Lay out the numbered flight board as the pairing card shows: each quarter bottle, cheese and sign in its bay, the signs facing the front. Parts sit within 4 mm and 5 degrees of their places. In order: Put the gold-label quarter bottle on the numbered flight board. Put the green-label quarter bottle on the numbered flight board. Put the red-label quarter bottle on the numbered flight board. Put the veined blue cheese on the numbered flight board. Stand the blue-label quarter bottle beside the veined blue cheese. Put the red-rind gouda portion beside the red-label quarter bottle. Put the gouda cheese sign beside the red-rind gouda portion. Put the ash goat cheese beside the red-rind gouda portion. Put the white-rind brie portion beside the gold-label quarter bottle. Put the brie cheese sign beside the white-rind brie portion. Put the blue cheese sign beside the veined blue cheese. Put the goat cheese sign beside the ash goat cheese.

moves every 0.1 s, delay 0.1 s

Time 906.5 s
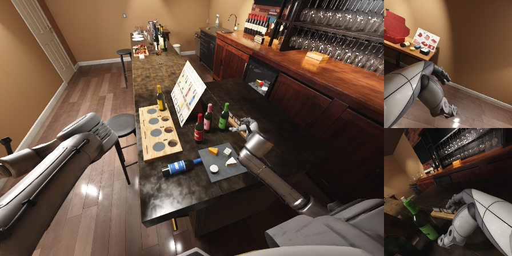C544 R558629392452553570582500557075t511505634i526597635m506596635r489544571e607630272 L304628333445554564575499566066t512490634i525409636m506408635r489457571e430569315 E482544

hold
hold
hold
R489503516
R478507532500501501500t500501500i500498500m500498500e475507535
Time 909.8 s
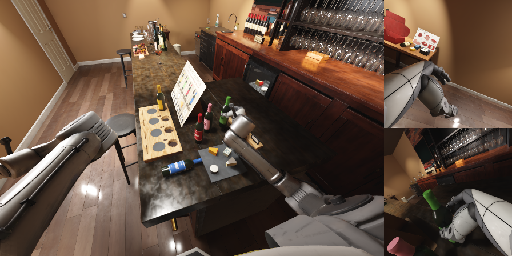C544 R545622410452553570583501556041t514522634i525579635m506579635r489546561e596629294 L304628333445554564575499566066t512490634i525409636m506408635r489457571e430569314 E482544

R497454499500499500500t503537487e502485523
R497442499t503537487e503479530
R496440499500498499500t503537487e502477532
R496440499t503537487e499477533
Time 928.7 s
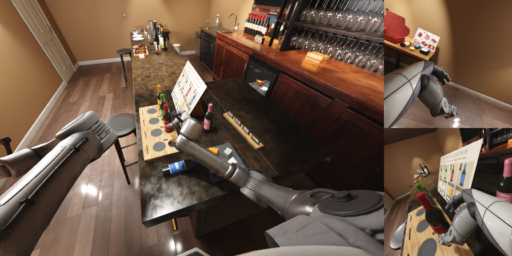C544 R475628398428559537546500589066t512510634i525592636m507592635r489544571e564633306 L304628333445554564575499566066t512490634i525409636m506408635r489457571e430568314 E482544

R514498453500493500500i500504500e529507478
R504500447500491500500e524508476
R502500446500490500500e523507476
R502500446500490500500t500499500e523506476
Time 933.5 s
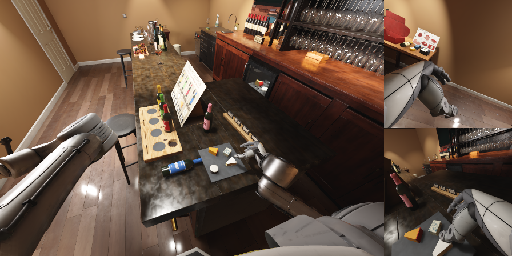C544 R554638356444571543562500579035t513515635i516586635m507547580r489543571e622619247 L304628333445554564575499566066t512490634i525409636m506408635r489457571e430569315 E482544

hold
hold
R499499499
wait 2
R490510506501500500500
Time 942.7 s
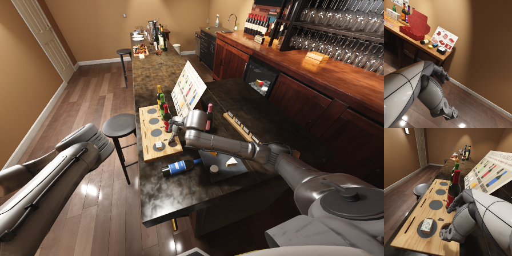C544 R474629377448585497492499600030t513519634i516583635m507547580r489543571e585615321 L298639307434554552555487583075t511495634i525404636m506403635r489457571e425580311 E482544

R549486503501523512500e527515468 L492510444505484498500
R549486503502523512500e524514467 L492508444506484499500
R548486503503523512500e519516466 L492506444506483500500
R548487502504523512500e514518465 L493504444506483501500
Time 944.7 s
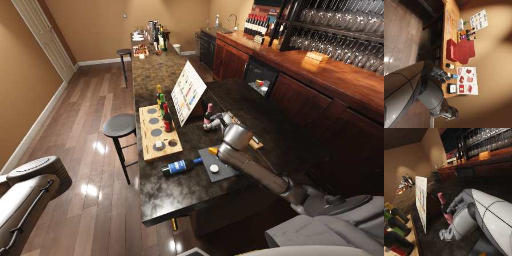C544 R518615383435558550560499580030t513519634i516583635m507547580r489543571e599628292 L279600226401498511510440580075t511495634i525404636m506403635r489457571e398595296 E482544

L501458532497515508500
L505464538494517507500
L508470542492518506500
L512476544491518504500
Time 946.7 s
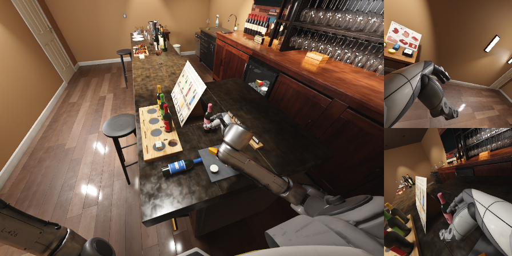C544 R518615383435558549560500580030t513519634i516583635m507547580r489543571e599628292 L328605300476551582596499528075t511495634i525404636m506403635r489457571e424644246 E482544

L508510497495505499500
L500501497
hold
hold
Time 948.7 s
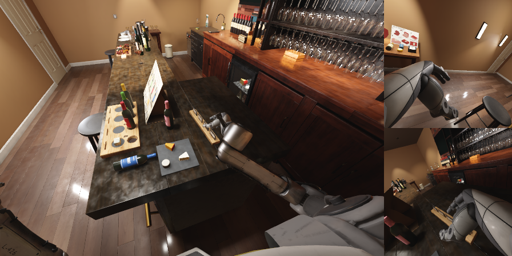C544 R517615383435557549560500580030t513519634i516583635m507547580r489543571e596629293 L330610300482557580598501522075t511495634i525404636m506403635r489457571e420645241 E482544

hold
hold
hold
hold
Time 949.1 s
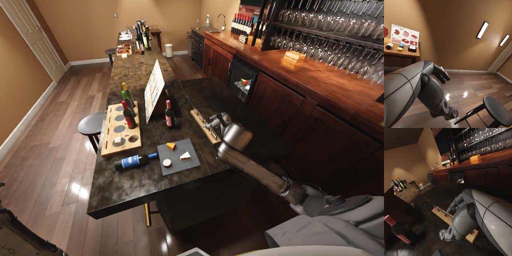C544 R518615383435558550560500580030t513519634i516583635m507547580r489543571e599629292 L332610299482557580598500521075t511495634i525404636m506403635r489457571e423645240 E482544

hold
hold
hold
hold
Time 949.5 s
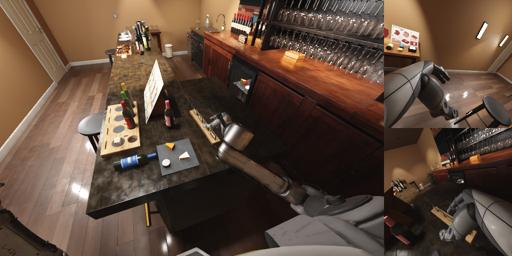C544 R518615383435557550560500580030t513519634i516583635m507547580r489543571e598629292 L332610299482558580598500521075t511495634i525404636m506403635r489457571e422645241 E482544

L501498500493508499500e472498482
L503497502485515498500e450493473
L502497502480519498500
L502498502480520499500
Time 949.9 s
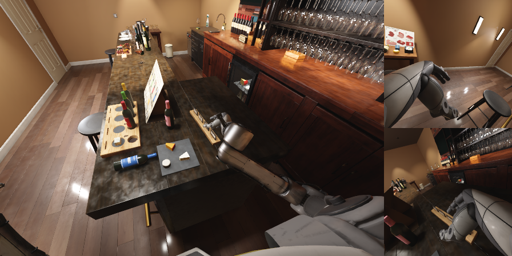C544 R518615383435557550560500580030t513519634i516583635m507547580r489543571e598629292 L333610300493568573600501509075t511495634i525404636m506403635r489457571e407643233 E482544

L504498504480520500500
L507497506480520502500
L512496509481520503500
L518497511481520504500
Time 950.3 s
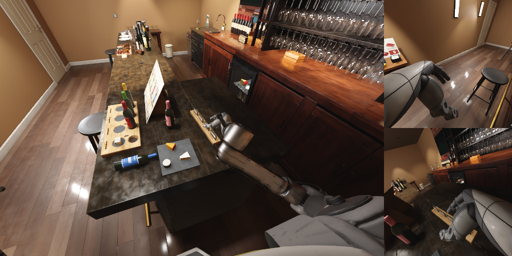C544 R518615383435557550560500580030t513519634i516583635m507547580r489543571e599629292 L336611302509586551598500481075t511495634i525404636m506403635r489457571e392636231 E482544

L527497516482519506500
L536497520483519507500
L544498524485517507500
L550498526487515507500e486487514
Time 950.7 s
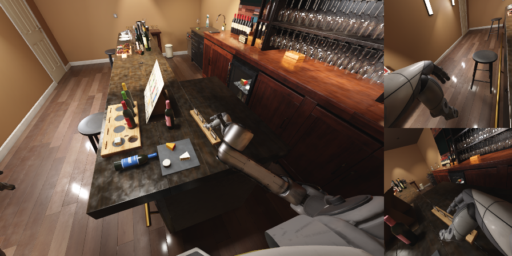C544 R518615383435557550560500580030t513519634i516583635m507547580r489543571e599629292 L348610308512596524589500455075t511495634i525404636m506403635r489457571e385631236 E482544

L553497528489514507500e466473502
L553497528489514507500e450458498
L553499526490514507500e448447506
L553500526490514507500e456443520
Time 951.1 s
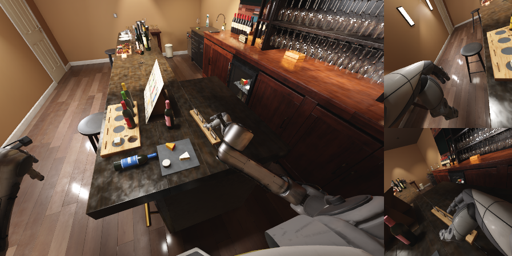C544 R518615383435557550560500580030t513519634i516583635m507547580r489543571e599629292 L368610319503600505579501439075t511495634i525404636m506403635r489457571e368616237 E482544

L554500526491514507500e467441534
L554499527491513507500e477442544
L555498527492513508500e489445553
L555498526492514508500e500447558
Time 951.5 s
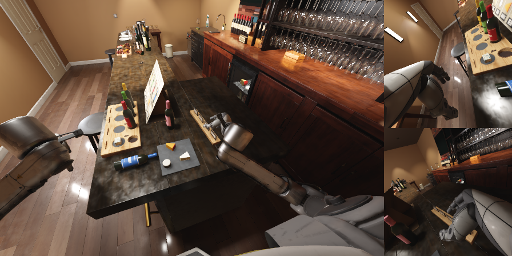C544 R518615383435558550560500580030t513519634i516583635m507547580r489543571e599629292 L389611329489599491566500425075t511495634i525404636m506403635r489457571e358592254 E482544

L555499526493514509500e510451560
L554499526493514509500e519455560
L554499526494513510500e529461560
L555500526495513510500e535464557
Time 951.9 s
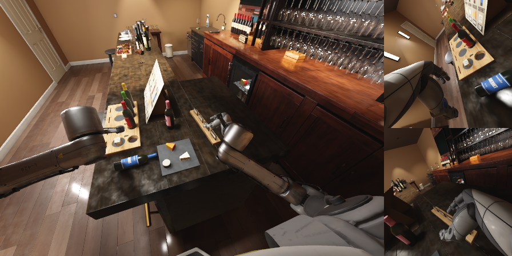C544 R518615383435557550560500580030t513519634i516583635m507547580r489543571e599629292 L409611339472595484551500414075t511495634i525404636m506403635r489457571e365574278 E482544

L555506525495513510500e540466553
L551514522496512509500e544466548
L541528518497509507500e539473537
L530540513499506504500e534478528
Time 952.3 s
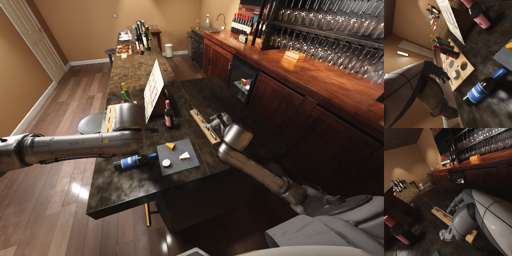C544 R518615383435557550560500580030t513519634i516583635m507547580r489543571e598629291 L430615349455588483535500406075t511495634i525404636m506403635r489457571e382561298 E482544

L519550508500504501500e528489520
L511550504e521507512
L505533501e511512505
L501513499e502508500
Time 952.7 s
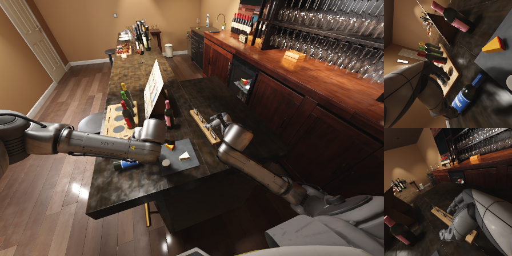C544 R518615383435557550560500580030t513519634i516583635m507547580r489543571e598629291 L437635353452586484531500405075t511495634i525404636m506403635r489457571e391560304 E482544

L500501498
hold
hold
hold
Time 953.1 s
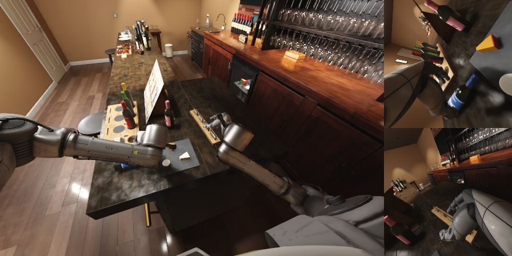C544 R518615383435557550560500580030t513519634i516583635m507547580r489543571e598629292 L437635353453587485531500405075t511495634i525404636m506403635r489457571e391561304 E482544

hold
L499499500
hold
L500499499
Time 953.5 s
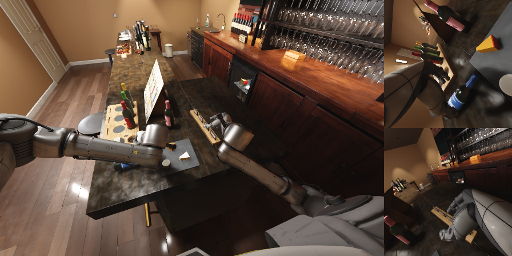C544 R518615383435557550560500580030t513519634i516583635m507547580r489543571e599629291 L437635353453587485531500405075t511495634i525404636m506403635r489457571e391561304 E482544

hold
hold
L491513499500498500500
L483526499500496501500t500499500i500501500m500502500
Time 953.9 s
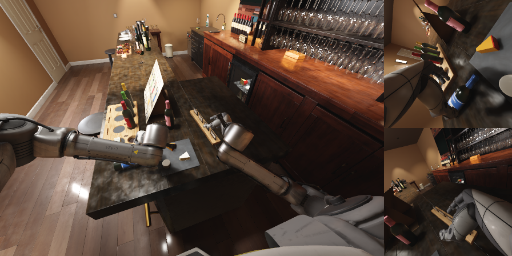C544 R518615383435557550560500580030t513519634i516583635m507547580r489543571e598629291 L436637353453587484532500405075t511495634i525404636m506403635r489457571e391562304 E482544

L481532496t501496500i500504500m500505500
L484527495t501492500i500508500e494512494
L488520494t501496500i500504500m500505500
L492513495t501496500i500504500m500505500
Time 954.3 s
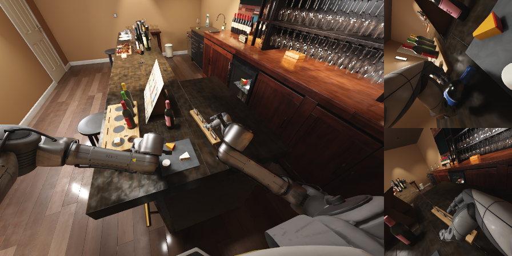C544 R518615383435557550560500580030t513519634i516583635m507547580r489543571e599629291 L430648352452586483534500406064t512489634i525410636m506408635r489457571e389568301 E482544

L496507496t500501500i501500500m501500500
L498502498t500491499i500505499m500504499r500500499
Lt500499500i500501500m500502500r500500501
Lt500497500i500503500m500504500r500500501
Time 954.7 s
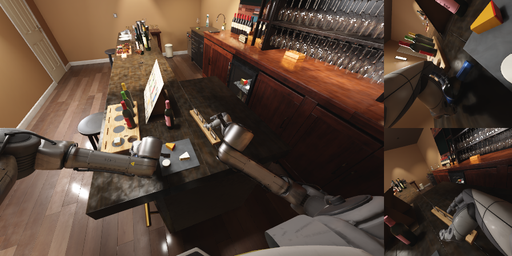C544 R518615383435557550560500580030t513519634i516583635m507547580r489543571e599629292 L429650352452586483534500406055t513484634i525413635m507413635r489457571e388569301 E482544

Lt500497500i500505500m500504500
Li500505500m500505500
Lt501496500i500505500m500505500
Lt501496500i500505500m500504500
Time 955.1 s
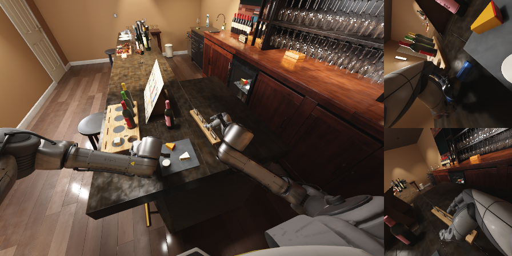C544 R518615383435557550560500580030t513519634i516583635m507547580r489543571e599629291 L429650352452586483534500406048t513482634i526418635m507418635r489457572e388569300 E482544

Li500499500m500505500
Lt500499500i500501500m500501500
Lt501484497i499508498m500506498r500500498
Lt503470493i499516497m500513496r500500497
Lt504462488i498519496m499518494r500500497
Lt503464488r500500497
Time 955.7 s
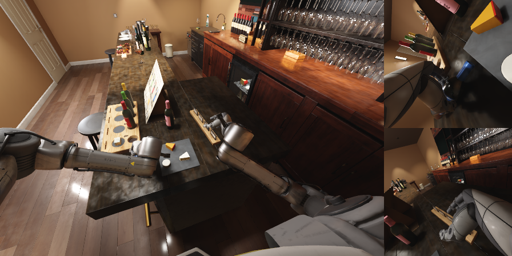C544 R518615383435557550560500580030t513519634i516583635m507547580r489543571e599629292 L429650352452586483534500406042t514478634i526420635m507420635r489457569e388569301 E482544

L500494499t504463488i498520495m499519494r500500497
L499485499t503463488r500500497
L499466499t503463488r500500497
L500452499t503463487r500499497e492472500
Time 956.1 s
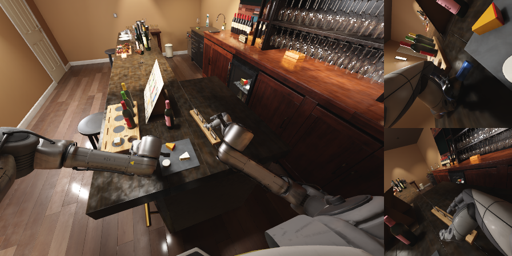C544 R518615383435557549560500580030t513519634i516583635m507547580r489543571e599629291 L429647352453586483534500406041t514478634i526421635m506421635r490457566e387566300 E482544

L500462498t503462487r500499497e497476502
L500482498t503462487m500517494r500499497
Lt503463487
Lt503463487r500499498
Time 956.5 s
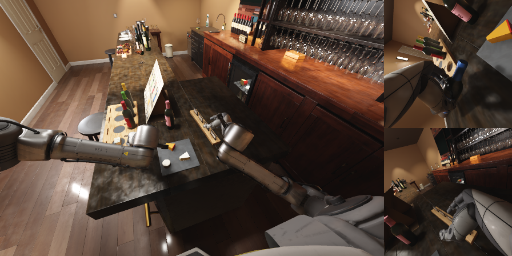C544 R518615383435557550560500580030t513519634i516583635m507547580r489543571e599629292 L429635352453586483534500406040t514478634i527421635m507422635r489455562e385560301 E482544

Lt503463487r499498499
Lt503463487
L497492503502500495500t503463487
L491480512505499485500t503463487
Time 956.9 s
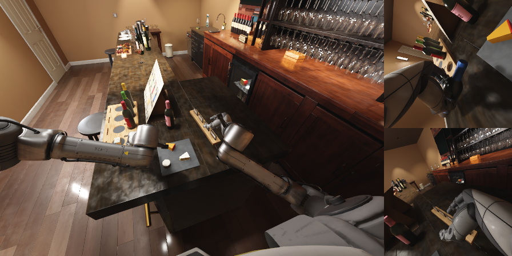C544 R518615382435557550560500580030t513519634i516583635m507547580r489543571e599629291 L429635352453587483534500406040t514478634i527421635m507422635r489454560e385559300 E482544

L485469519508499477500t503463487
L482466520510499474500t503463487
L481468520511499474500t503463487e463490466
L482472521511498474500t503463487
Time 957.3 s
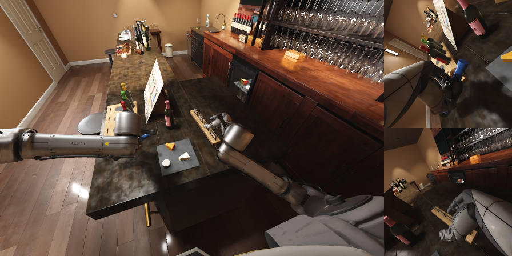C544 R518615382435557549560500580030t513519634i516583635m507547580r489543571e599629291 L425625360482598493535499407040t514478634i527421635m507422635r488453560e369555287 E482544

L484477522510498474500t503463487
L484483522510499474500t503463487
L484490521511499474500t503463487
L483496520512498474500t503463487e485521474
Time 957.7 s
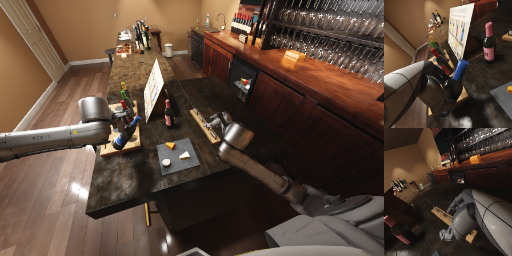C544 R518614383435557549560500580030t513519634i516583635m507547580r489543571e599628292 L420616370518598506537499407040t514478634i527421635m507422635r488453560e359557275 E482544

L483502520512498474500t503463487e489525477
L484507521512499474500t503463487e494531481
L484511521511499474500t503463487e498536484
L485512522512498474500t503463487e503537490
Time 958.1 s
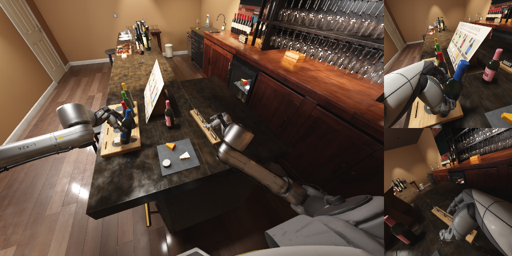C544 R518615383435557550560500580030t513519634i516583635m507547580r489543571e599629292 L415619380552583520538499408040t514478634i527421635m507422635r488453560e356569267 E482544

L488510516510498480500t503463487
L494505507t503463487
L498498501502499497500t503463487
Lt503463487
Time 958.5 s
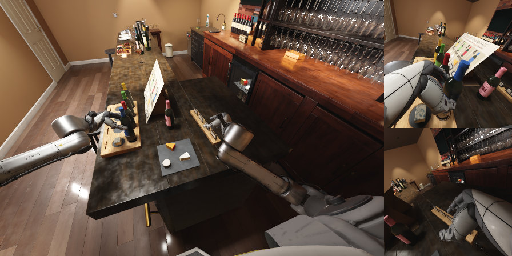C544 R518615382435558550560500580030t513519634i516583635m507547580r489543571e599629291 L412621386568567529539500408040t514478634i527421635m507422635r488453560e357576264 E482544

Lt503463487
L501504498501499498500t503463487
L500512498502499496500t504463487
L500518498502499496500t504463487
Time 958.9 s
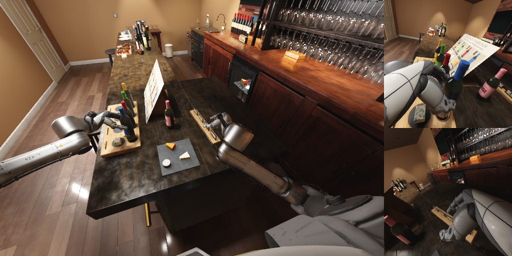C544 R518615383435557550560500580030t513519634i516583635m507547580r489543571e599629291 L412623386569566530540500408040t514478634i527421635m507422635r488453560e358580263 E482544

L501517499502500498500t504463487
L501513498t504463487
L501507498t504463487
L501505498t501480495i498510498m500509497
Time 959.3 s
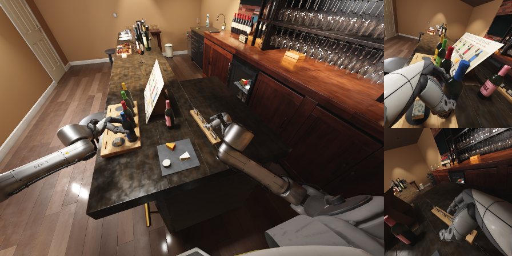C544 R518615382435557550560500580030t513519634i516583635m507547580r489543571e599629291 L412629386571563531540500408040t514478634i527421635m507422635r488453560e359585262 E482544

Lt500500501i500501500m500501500
Lt500501500i500499500m500499500
hold
Lt500500499i500499500m500499500
